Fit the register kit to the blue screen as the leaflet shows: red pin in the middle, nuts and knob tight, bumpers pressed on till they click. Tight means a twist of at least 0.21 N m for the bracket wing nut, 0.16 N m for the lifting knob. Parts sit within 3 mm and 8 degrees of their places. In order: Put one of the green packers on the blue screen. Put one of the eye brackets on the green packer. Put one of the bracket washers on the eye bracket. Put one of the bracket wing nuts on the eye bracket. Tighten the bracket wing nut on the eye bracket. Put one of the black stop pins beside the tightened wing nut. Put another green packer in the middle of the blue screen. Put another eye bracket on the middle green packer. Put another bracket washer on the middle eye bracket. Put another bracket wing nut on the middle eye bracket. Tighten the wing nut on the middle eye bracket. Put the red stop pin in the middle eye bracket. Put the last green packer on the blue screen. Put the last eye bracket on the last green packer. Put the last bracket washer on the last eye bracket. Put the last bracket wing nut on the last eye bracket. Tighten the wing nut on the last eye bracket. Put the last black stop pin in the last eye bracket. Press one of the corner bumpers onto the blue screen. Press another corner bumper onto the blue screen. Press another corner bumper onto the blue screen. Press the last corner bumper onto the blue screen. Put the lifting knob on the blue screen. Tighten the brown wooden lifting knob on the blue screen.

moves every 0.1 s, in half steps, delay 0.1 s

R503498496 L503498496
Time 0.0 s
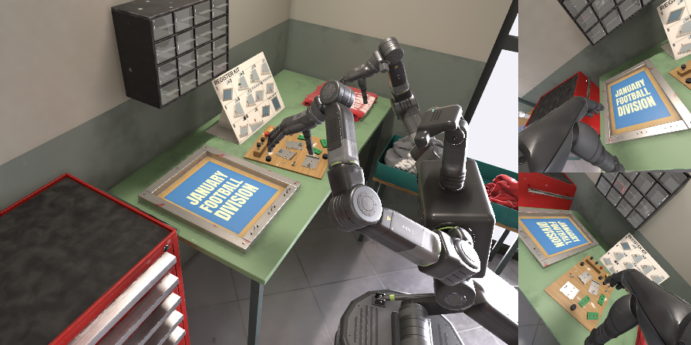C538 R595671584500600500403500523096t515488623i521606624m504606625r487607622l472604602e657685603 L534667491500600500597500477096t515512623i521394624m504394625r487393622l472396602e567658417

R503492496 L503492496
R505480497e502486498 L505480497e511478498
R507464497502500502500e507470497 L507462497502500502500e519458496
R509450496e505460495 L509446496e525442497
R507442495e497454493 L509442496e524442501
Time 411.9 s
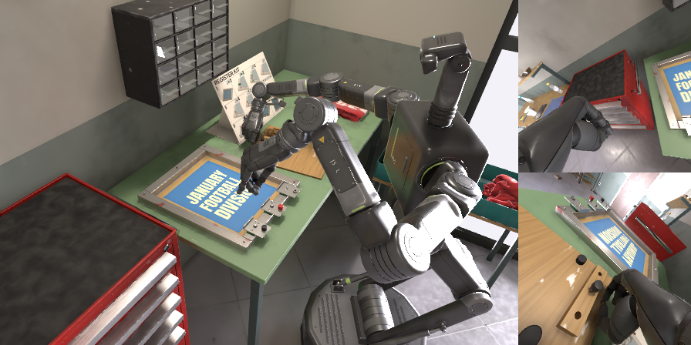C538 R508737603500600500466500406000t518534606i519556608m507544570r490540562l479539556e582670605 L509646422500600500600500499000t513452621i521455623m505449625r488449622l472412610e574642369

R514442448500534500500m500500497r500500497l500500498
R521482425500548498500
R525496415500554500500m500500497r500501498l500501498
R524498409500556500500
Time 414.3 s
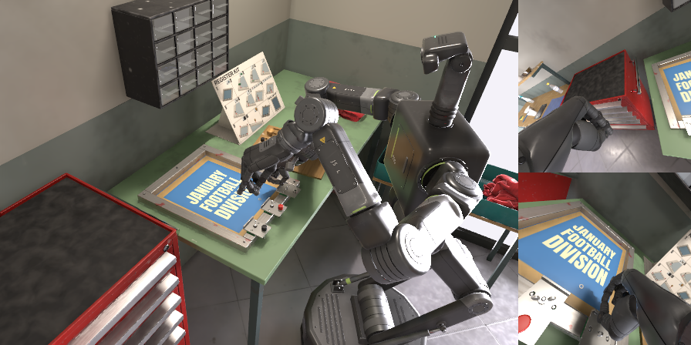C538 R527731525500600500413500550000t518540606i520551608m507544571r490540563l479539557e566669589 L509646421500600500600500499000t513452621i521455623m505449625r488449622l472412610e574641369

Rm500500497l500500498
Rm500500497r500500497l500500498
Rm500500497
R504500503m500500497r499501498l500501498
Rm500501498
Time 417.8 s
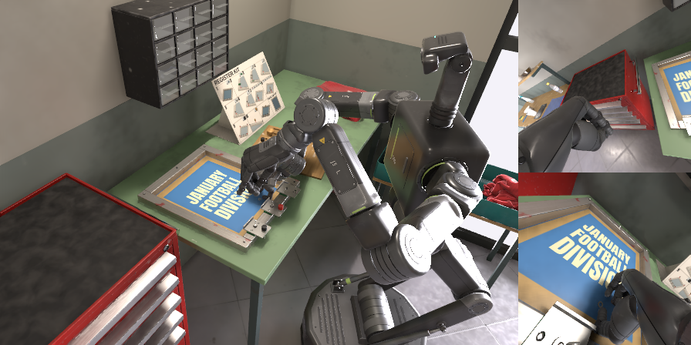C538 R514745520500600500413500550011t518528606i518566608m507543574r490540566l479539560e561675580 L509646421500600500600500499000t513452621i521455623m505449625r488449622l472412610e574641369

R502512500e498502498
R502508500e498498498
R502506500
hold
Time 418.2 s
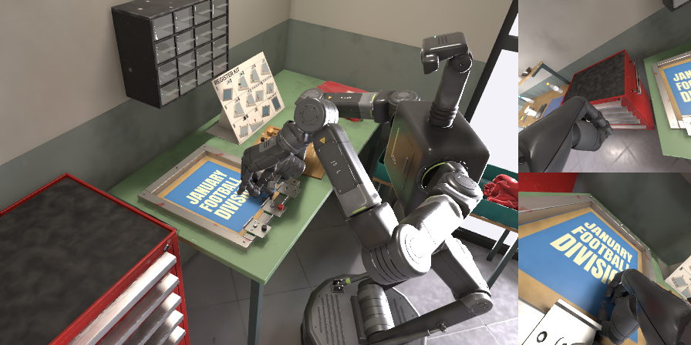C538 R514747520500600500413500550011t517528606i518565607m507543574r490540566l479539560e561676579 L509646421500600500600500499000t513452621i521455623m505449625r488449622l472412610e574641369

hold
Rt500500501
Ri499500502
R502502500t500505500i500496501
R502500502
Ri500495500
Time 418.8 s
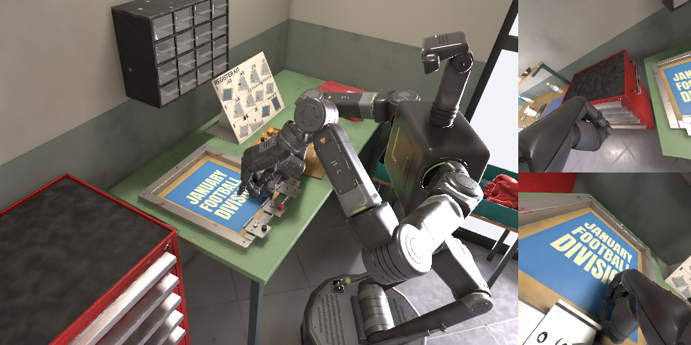C538 R513747520500600500413500550008t517530606i518564607m507543574r490540566l479539560e561676579 L509646421500600500600500499000t513452621i521455623m505449625r488449622l472412610e574641369

R504500501t500502500i500496500
Ri500496501
Rt500501501i500496501
Rt500502500i500496500
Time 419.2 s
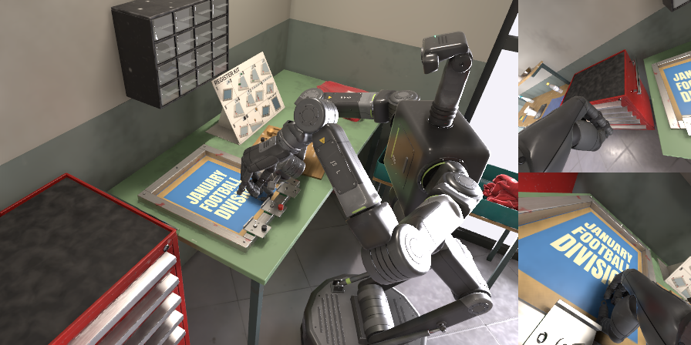C538 R513747520500600500413500550003t517533606i518559608m507543574r490540566l479539560e561676579 L509646421500600500600500499000t513452621i521455623m505449625r488449622l472412610e574641369

Rt500503500i500495500
Rt500504500i500495500
Rt500499500i500499500
Rt501502498i501498498m500500499r500500499l500500499
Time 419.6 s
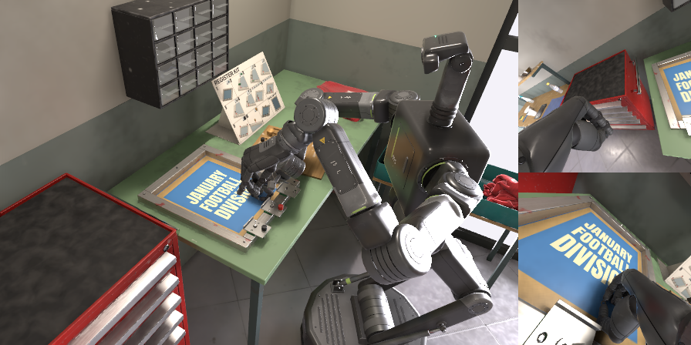C538 R513747520500600500413500550000t517535607i518556608m507543574r490540566l479539560e561676579 L509646421500600500600500499000t513452621i521455623m505449625r488449622l472412610e574641369

R504498501t501503497i501497497m500500497r500500497l501500497
R504476503t501504498
R507448503i500496499m500500497r500500497
R524424511m500500497r500500497l501500497
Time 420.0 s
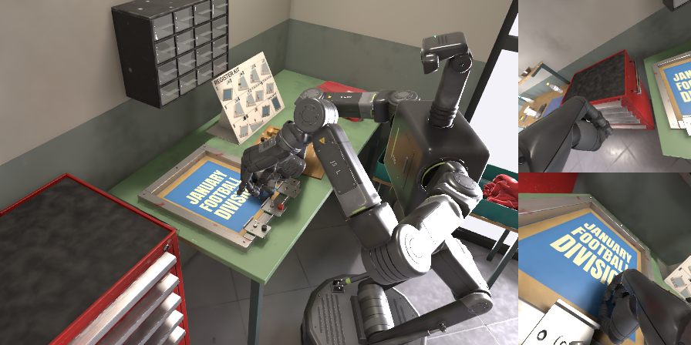C538 R514744520500600500413500549000t517534606i519556607m507543572r490540563l479539557e561676580 L509646421500600500600500499000t513452621i521455623m505449625r488449622l472412610e574641369

R546420517m500500497e511460537
R558442526m500500497r500500497e519468540
R559468524m500500497l500501498e519482536
R545486519
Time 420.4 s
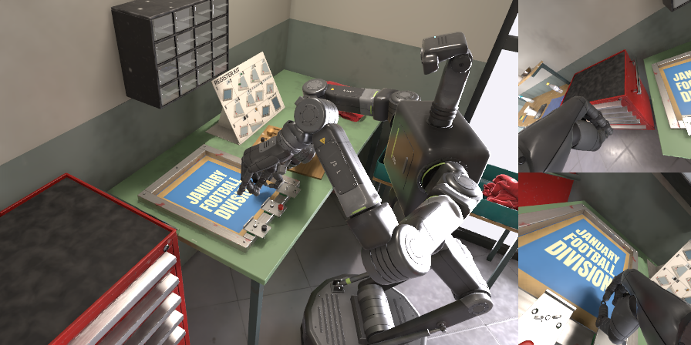C538 R522732523500600500413500549000t518534606i519556608m507543568r490540560l480539555e563669585 L509646421500600500600500499000t513452621i521455623m505449625r488449622l472412610e574642369

R528496512m500501498r500501498
R513498507m500501498l500501499
Rt500503499i500498499m500501500r499502500l500501500
hold
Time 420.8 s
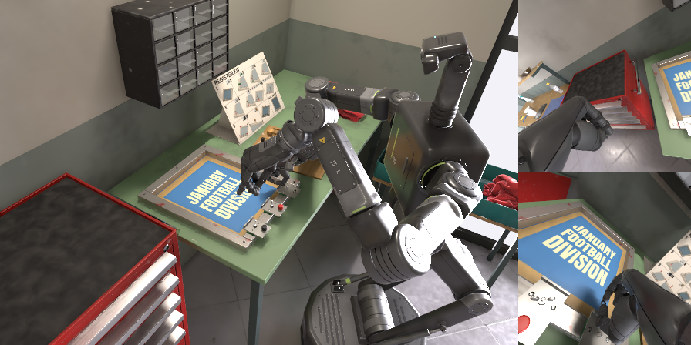C538 R527731525500600500413500549001t518534607i519556608m507544565r491541558l479540553e566669589 L509646421500600500600500499000t513452621i521455623m505449625r488449622l472412610e574642369

Rm500500502r500501502l500500501
R502498500r500500501
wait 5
R518498501
R534500503
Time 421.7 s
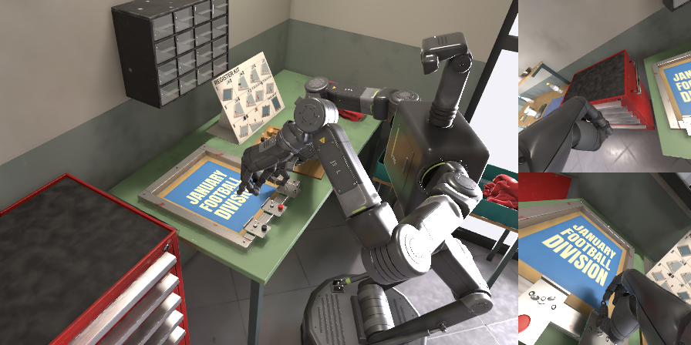C538 R527731525500600500413500549001t517534607i519556608m507544567r490542560l478541554e566669589 L509646421500600500600500499000t513452621i521455623m505449625r488449622l472412610e574642369

R544502504
R542504504
R534504503
R528506501
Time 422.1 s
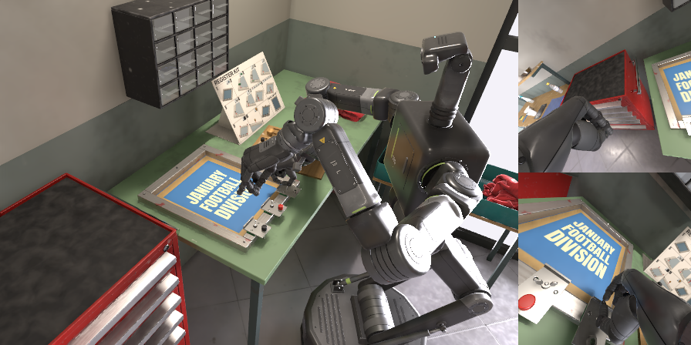C538 R534732526500600500413500549001t517534607i519556608m507544567r490542560l478541554e567670590 L509646421500600500600500499000t513452621i521455623m505449625r488449622l472412610e574642369

R522508502
R516510501
hold
hold
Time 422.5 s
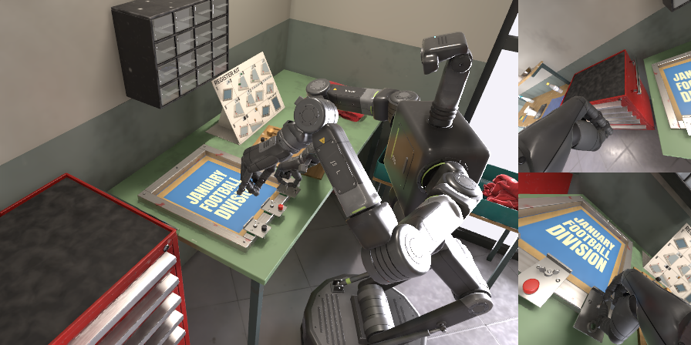C538 R538733526500600500413500549001t517534607i519556608m507544567r490542560l478541554e568672591 L509646421500600500600500499000t513452621i521455623m505449625r488449622l472412610e574642369

hold
R502502500
R502506500
R502508500e500500502
R502506500e498496500
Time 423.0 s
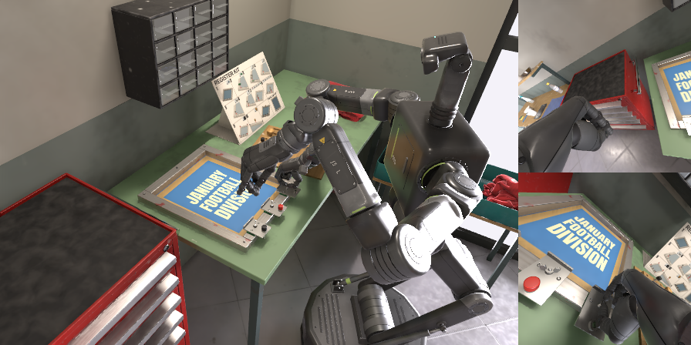C538 R538734526500600500413500549001t517534607i519556608m507544567r490542560l478541554e568673591 L509646421500600500600500499000t513452621i521455623m505449625r488449622l472412610e574642369

hold
Ri500497498m500500501r500500501l500500501
hold
hold
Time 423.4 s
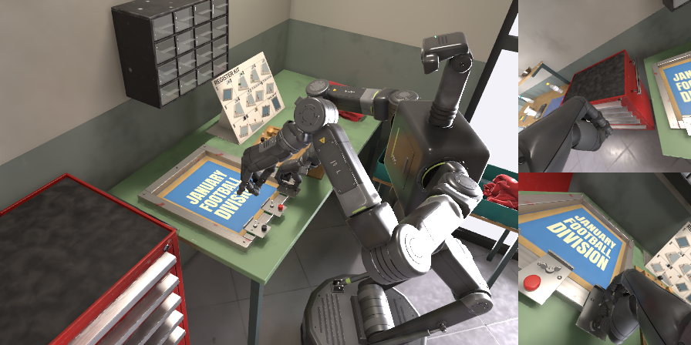C538 R538735526500600500413500549000t517535607i519556608m507544567r490542560l478541554e568672590 L509646421500600500600500499000t513452621i521455623m505449625r488449622l472412610e574641369

hold
Rt500502499i500498499
Rt500501500i500499500
Rt500499500i500501500
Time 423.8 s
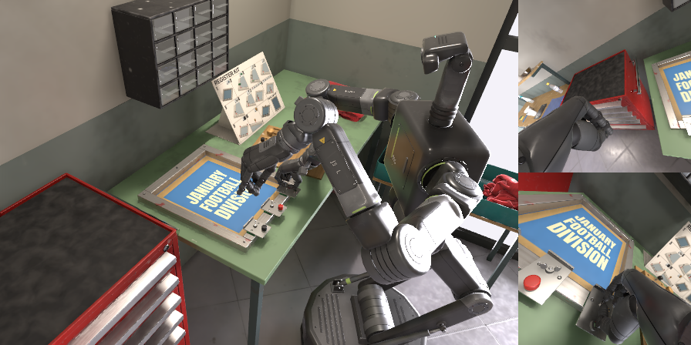C538 R538735526500600500413500549000t517535607i519556608m507544568r490542561l478541555e568672590 L509646421500600500600500499000t513452621i521455623m505449625r488449622l472412610e574641369

Rt500498500i500502500
Rt500497500i500503500
Rt500496500i499506500m500500502r500500501l500499501
Rt500498500m500499503r500500502l500500502
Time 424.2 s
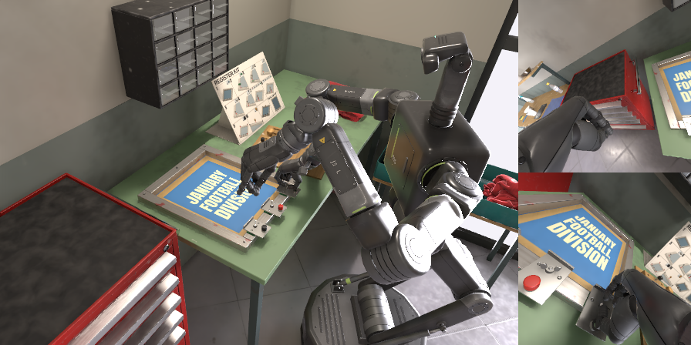C538 R538735526500600500413500549003t517533607i519557608m507544568r490542561l478541555e568672591 L509646421500600500600500499000t513452621i521455623m505449625r488449622l472412610e574641369

Ri499505500
Rl501500501
R502496500r500499501
R502490500
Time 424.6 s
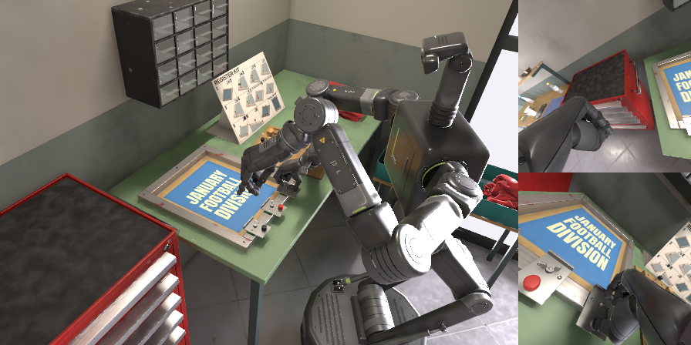C538 R538735526500600500413500549007t517531607i518563608m507543571r490542562l478540557e568672591 L509646421500600500600500499000t513452621i521455623m505449625r488449622l472412610e574641369

R502484500
R502480502m500500502r500500501l500499501
R502472502i500499500r500500502l500500502
R502466500m499500503l500500502
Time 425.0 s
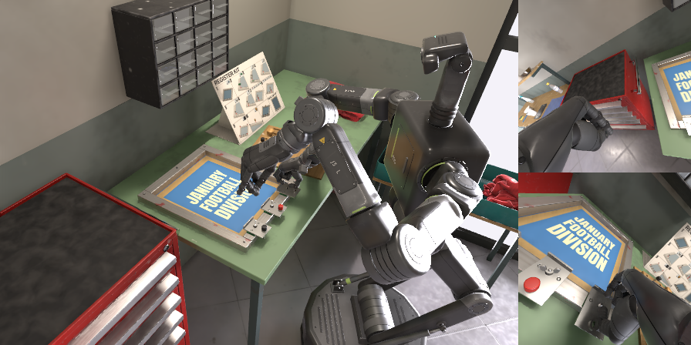C538 R538733526500600500413500549007t517531607i518564608m507543571r490541563l479540557e568671591 L509646421500600500600500499000t513452621i521455623m505449625r488449622l472412610e574641369

R502460500r500500502
R502464500l500499501
R502476502
hold
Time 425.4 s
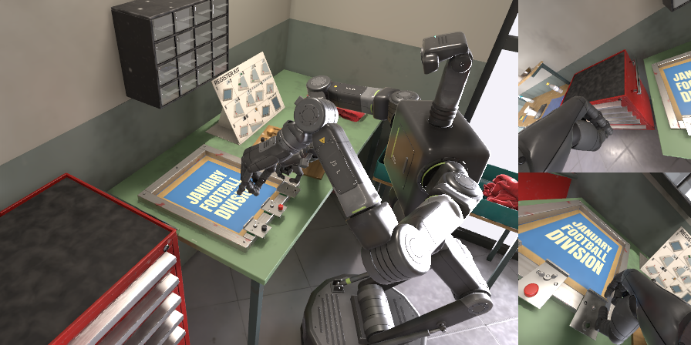C538 R538727526500600500413500549007t517531607i518563608m506543574r490541566l478540559e568668591 L509646421500600500600500499000t513452621i521455623m505449625r488449622l472412610e574641369

R502496500
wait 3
Ri500500501
Rt501497505i499505507
Rt500484515i497518516
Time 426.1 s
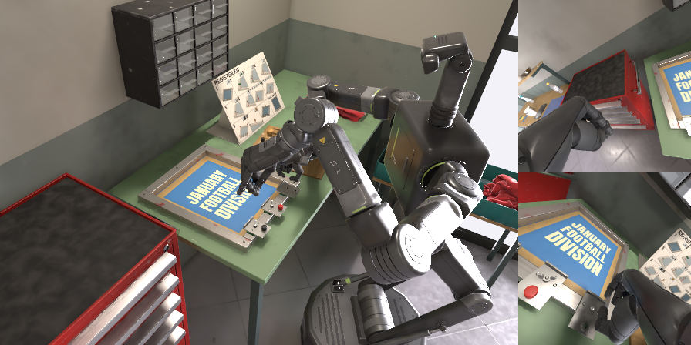C538 R538725526500600500413500550007t517531607i518563608m506543574r490541566l478539559e567668591 L509646421500600500600500499000t513452621i521455623m505449625r488449622l472412610e574641369

Rt501472517i497533515
Rt498464511i499533508
Rt499472503
Rt498484499i501511498
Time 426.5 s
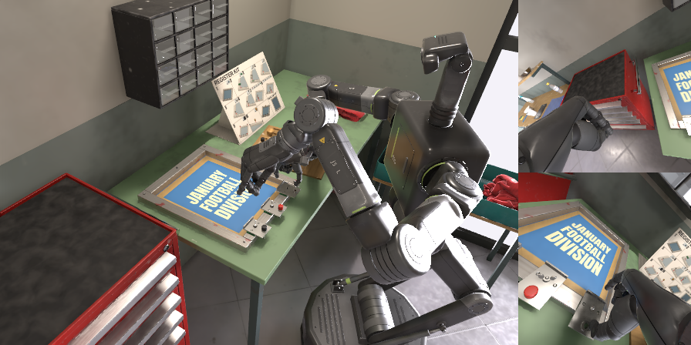C538 R538725526500600500413500549050t518504624i514595625m506543574r490541566l478539559e567668591 L509646421500600500600500499000t513452621i521455623m505449625r488449622l472412610e574641369

Ri500504499
Rt499498499
hold
R503496507500502500500t499503501i500497501
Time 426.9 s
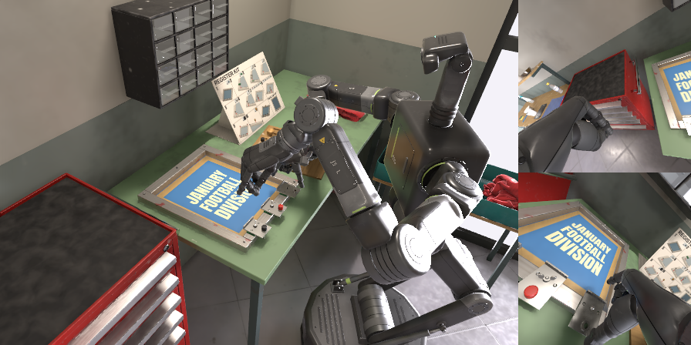C538 R538725526500600500413500549071t516488623i515606624m506543574r490541566l478539559e567668591 L509646421500600500600500499000t513452621i521455623m505449625r488449622l472412610e574641369

R503490527500516500500t499509502i500492502
R502486553500536502500t500514501i500489501e516490521
R502488582500556502500t500513501i500488501e526486534
R503492602500570500500t500510500i500489500e531470541
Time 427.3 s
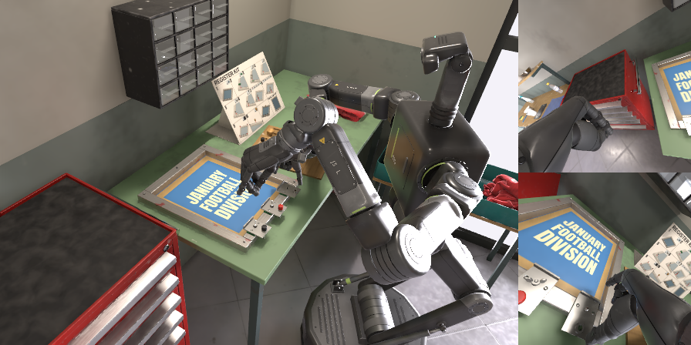C538 R538724531500600500419500558059t515496625i515598626m506543574r490541566l478539559e569667593 L509646421500600500600500499000t513452621i521455623m505449625r488449622l472412610e574641369

R504496617500578500500t500510500i500488500e535460541
R503498621500580500500t500510500i500489500e539470538
R505498621500580500500t500510500i500489500e545484539
R505498619500580498500t500509500i500488500
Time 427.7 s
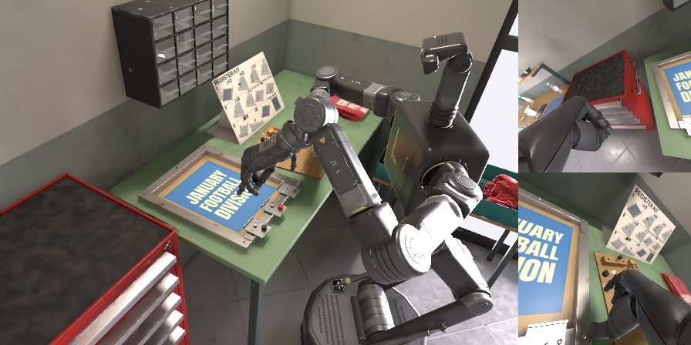C538 R538724551499600500455500589038t515510625i515583626m506543574r490541566l478539559e576661601 L509646421500600500600500499000t513452621i521455623m505449625r488449622l472412610e574642369

R504498617500580498500t500509500i500488500
R504498617502580500500t500509500i500487500
R503498619502580500500t500510500i500494500
R503498619502580500500t500511500i500494500e535494521
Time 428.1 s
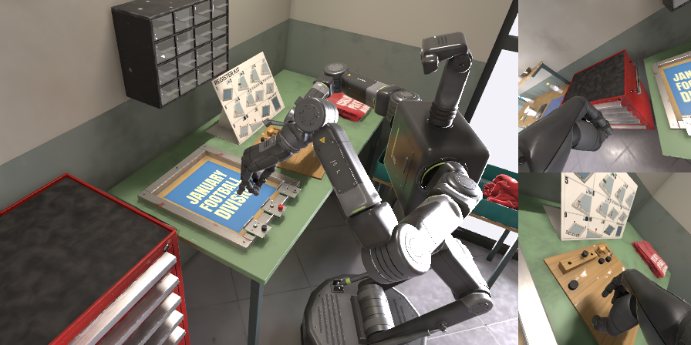C538 R539723574500600499507501600021t515520625i515569626m506543574r490541566l478539559e585661608 L509646421500600500600500499000t513452621i521455623m505449625r488449622l472412610e574642369

R504496617500580500500t501506498i501492498
R504496617500580500500t502519493i504477492m500500498r500500498l501501498
R503498619500580500500t500501500i500498500m500501500r500499500l501500500
R504498617502578500500t500510498i500493498m500500499r500500499l501500499
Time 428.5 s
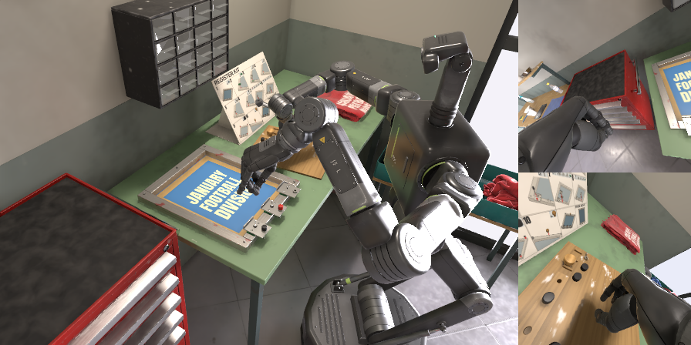C538 R539723597500600500558500582002t516533623i517556623m506543574r490541566l478539559e591661612 L509646421500600500600500499000t513452621i521455623m505449625r488449622l472412610e574641369

R504498617502580500500t499492503i497511504m500500501r500500501l500500501
R505500613502578500500t499496502m500500501e489500494
R503504602502570500500t499494502e480500488
R502510584502558500500
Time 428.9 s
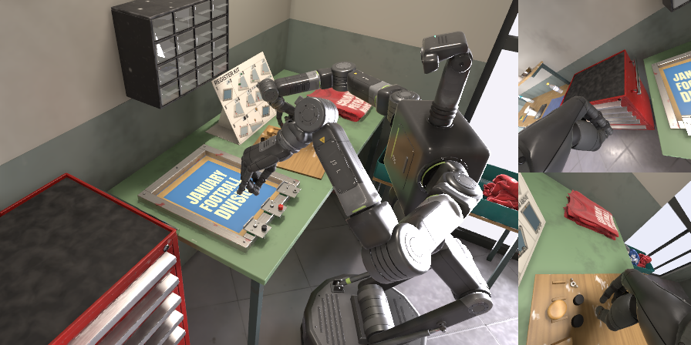C538 R540724619500600500591500542003t515533624i516559625m506544574r490540566l479539559e592661612 L509646421500600500600500499000t513452621i521455623m505449625r488449622l472412610e574641369

R503520556502538500500i500501500
R502526531502522500500
R502518513
R502506502
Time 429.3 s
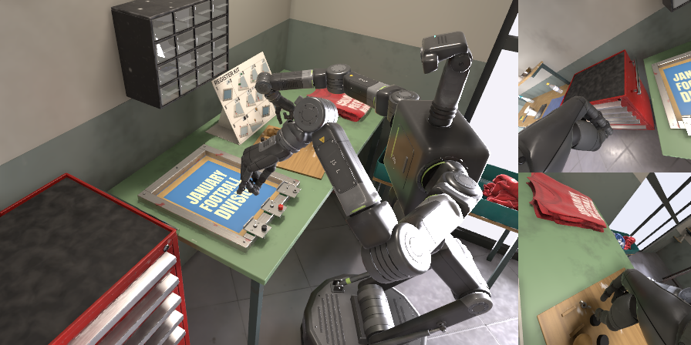C538 R540728632501600500599500513006t515532625i516561626m506544574r490540566l479539559e587663609 L509646422500600500600500499000t513452621i521455623m505449625r488449622l472412610e574641369

hold
hold
hold
hold
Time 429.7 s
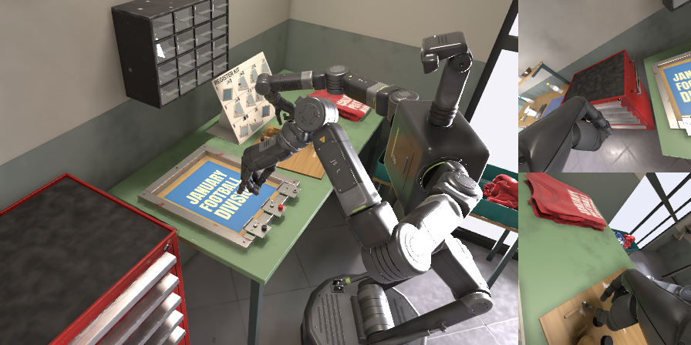C538 R540729633500600500599500513006t515532625i516561626m506544574r490540566l479539559e587664609 L509646421500600500600500499000t513452621i521455623m505449625r488449622l472412610e574641369

hold
R501496496
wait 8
R504518499500496500500
R506538499500494500500
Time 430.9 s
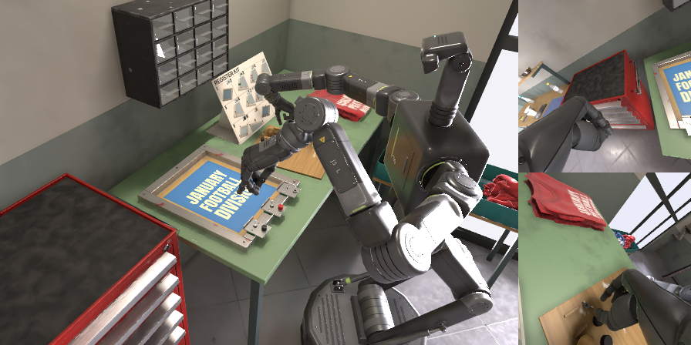C538 R540729632500600500599500513006t515532625i516561626m506544574r490540566l479539559e587664609 L509646421500600500600500499000t513452621i521455623m505449625r488449622l472412610e574641369

R506546499500494500500
R502536500
R502524500
R502516498
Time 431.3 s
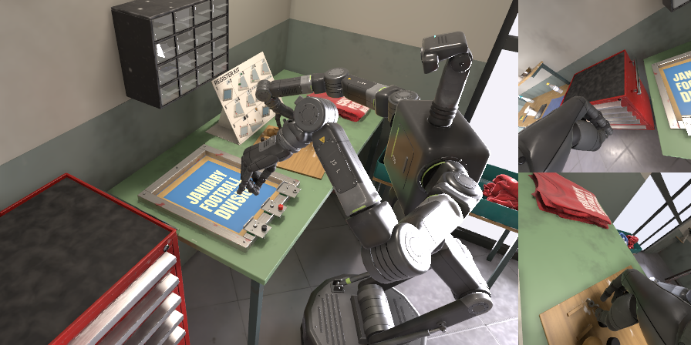C538 R540736632500600500599500516006t515532625i516561626m506544574r490540566l479539559e586667608 L509646422500600500600500499000t513452621i521455623m505449625r488449622l472412610e574641369

R502510498
R502506498
R500502498
hold
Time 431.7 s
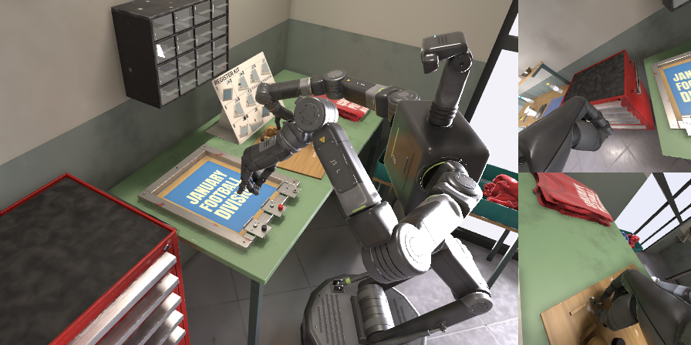C538 R540739633500600500599500516006t515532625i516561626m506544574r490540566l479539559e586668607 L509646421500600500600500499000t513452621i521455623m505449625r488449622l472412610e574641369

hold
hold
Rt500504500i500497500
Rt500506500i500495500
Ri500495500
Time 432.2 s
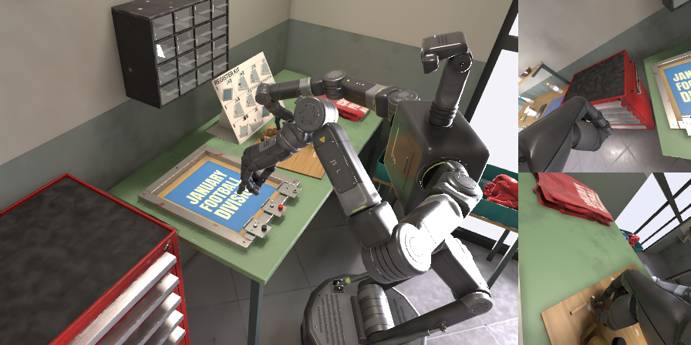C538 R540740632500600500599500516004t515533625i516560626m506544574r490540566l479539559e585668607 L509646421500600500600500499000t513452621i521455623m505449625r488449622l472412610e574641369

Rt500505500i501494500
Rt500505500i501494500
Rt500505500
Rt500502499i500497499
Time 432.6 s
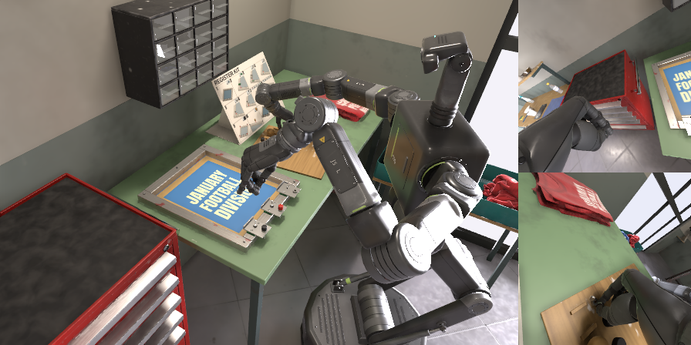C538 R540739632500600500599500516000t515539625i516554626m506544574r490540566l479539559e585668607 L509646421500600500600500499000t513452621i521455623m505449625r488449622l472412610e574641369

Rt501506497i501493497m500500498r500500499l500500499
Rt501509496i501491496m500500497r500500497l501500497
Rt501511496i501494497m500500497
Rt502511497i501496498m500500497r500500497
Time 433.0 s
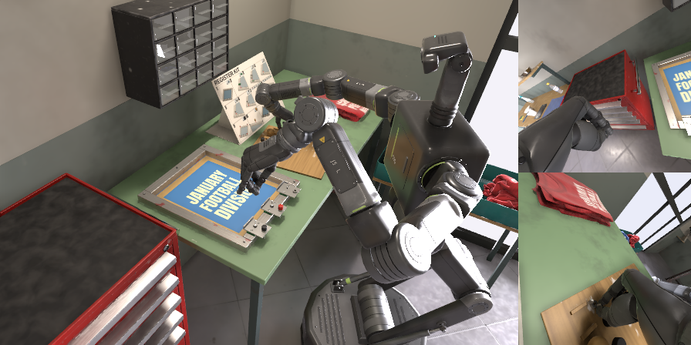C538 R540740633500600500599500516000t515537625i517550625m506544572r490540564l479539558e585668607 L509646421500600500600500499000t513452621i521455623m505449625r488449622l472412610e574641369

Rm500500497r500500497l500500498
R502482498m500500497l500500498
R503458496500498500500m500500497r500500497l500500498
R500432480500488500500m500500497r500500497l500501498
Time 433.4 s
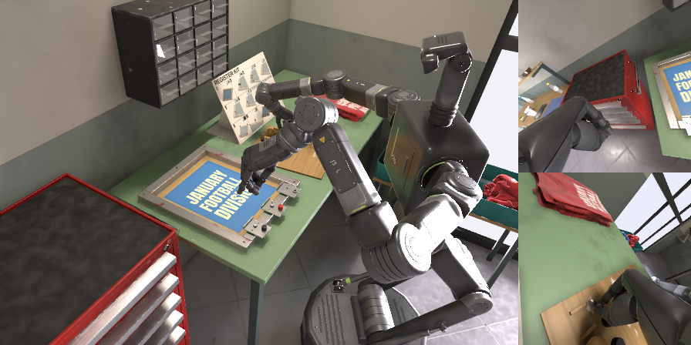C538 R540738633500600500599500516000t515537625i517550625m506544568r490540561l479539555e586668607 L509646422500600500600500499000t513452621i521455623m505449625r488449622l472412610e574641369

R497416451500470500500
R493424421500450500500m500500497r500501497l500501498e529462520
R491452398500432500500e522472514
R490480384498424500500e507486505
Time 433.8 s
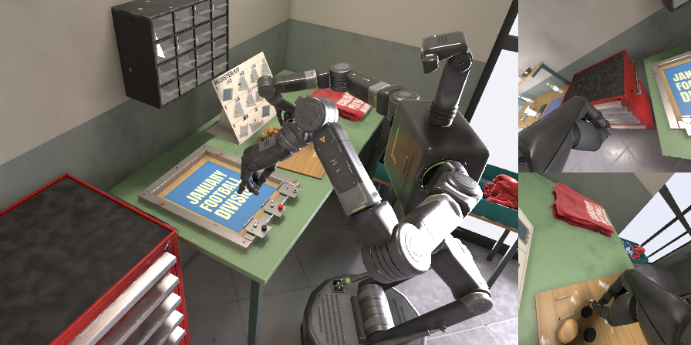C538 R539724623500600501592500538000t515537625i517550625m506544565r490541558l479540553e591662611 L509646422500600500600500499000t513452621i521455623m505449625r488449622l472412610e574641369

R489496380498420500500i500497498m500501498r499501499l500501499e493498497
R489498380498422500500e483500491
R489498380500420500500e478500488
R489498380500420500500t503511496r500502499e472500484
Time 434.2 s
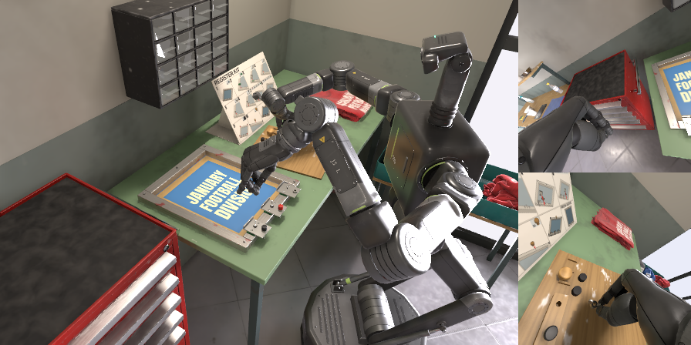C538 R537723600500600500561500579000t515537625i517550625m506545563r490542556l478542551e591660611 L509646421500600500600500499000t513452621i521455623m505449625r488449622l472412610e574641369

R489498380500420500500e465500479
R489498380498420500500e464500477
R489498380498420500500e459500472
R488498382500420500500e457498469
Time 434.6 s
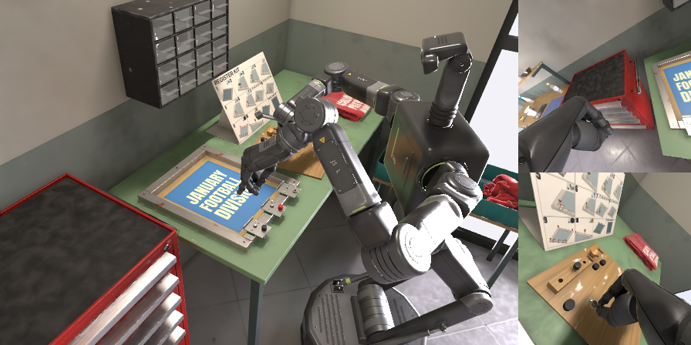C538 R534723577500600500512500599000t515537625i517550625m506545563r490543556l478542551e584660608 L509646421500600500600500499000t513452621i521455623m505449625r488449622l472412610e574642369

R489498380500420500500e454498465
R490496382500422500500e456500463
R491498380498422500500e457498461
R490498384498422500500e460496464
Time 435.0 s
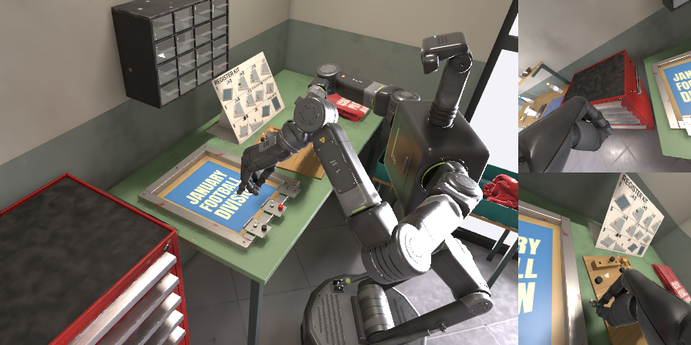C538 R532723554500600501460499592000t515537625i517550625m506545563r490543556l478542551e576660601 L509646421500600500600500499000t513452621i521455623m505449625r488449622l472412610e574641369

R489498388498424500500e461494460
R491498400500432502500e468494467
R492496417500444502500
R495502442500460500500
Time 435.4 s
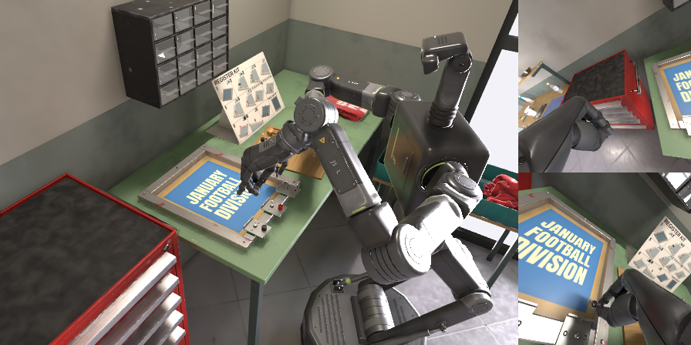C538 R529723533500600501422500563000t515537625i517550625m506545563r490543556l478542551e568659593 L509646421500600500600500499000t513452621i521455623m505449625r488449622l472412610e574642369

R499510463498474500500
R500514482
R501508494498496502500
hold
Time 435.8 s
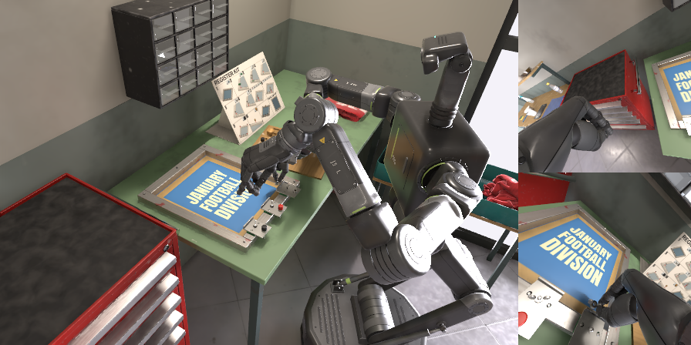C538 R529725526500600500413500550000t515537625i517550625m506545563r490543556l478542551e565660590 L509646421500600500600500499000t513452621i521455623m505449625r488449622l472412610e574641369

hold
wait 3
R504498503
R503498505
hold
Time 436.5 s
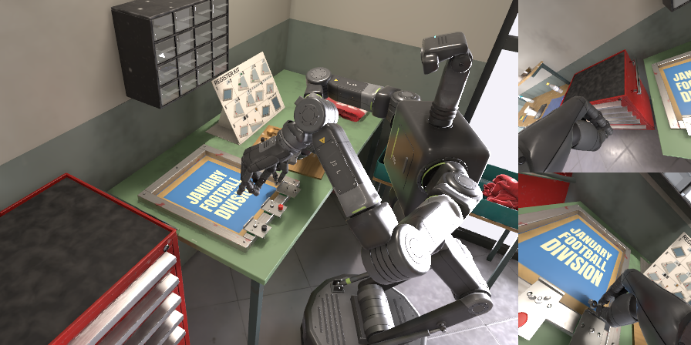C538 R529725527500600500413500550000t515537625i517550625m506545563r490543556l478542551e565660590 L509646421500600500600500499000t513452621i521455623m505449625r488449622l472412610e574642369

hold
hold
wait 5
R516500501500502500500
R532500504500504500500
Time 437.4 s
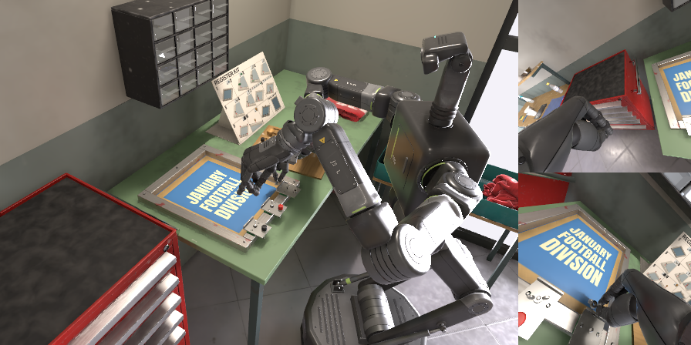C538 R529725527500600500413500550000t515537625i517550625m506545563r490543556l478542551e566660590 L509646421500600500600500499000t513452621i521455623m505449625r488449622l472412610e574642369

R540502506500504500500
R537502507500504500500
R533506506500504498500
R527506505500504498500e500502498
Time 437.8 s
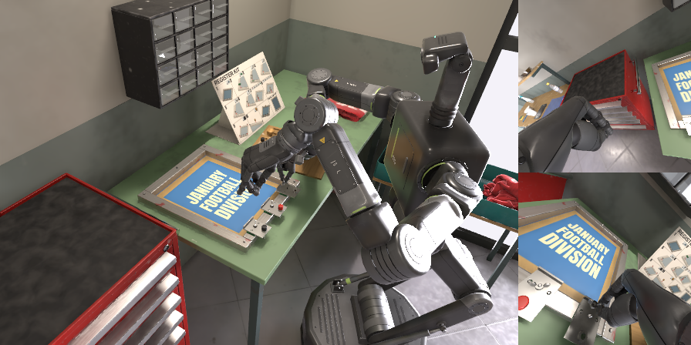C538 R535726528500600500415500552000t515537624i517550625m506545563r490543556l478542551e567661591 L509646421500600500600500499000t513452621i521455623m505449625r488449622l472412610e574642369

R520508504500504500500e498500498
R512508502
R508506502
hold
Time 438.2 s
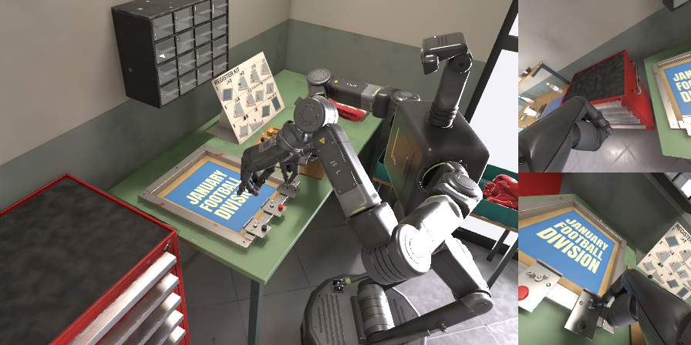C538 R539728528500600500416500554000t515537624i517550625m506545563r490543556l478542551e567662592 L509646421500600500600500499000t513452621i521455623m505449625r488449622l472412610e574642369

hold
hold
R502502500
R502506500
R502508500
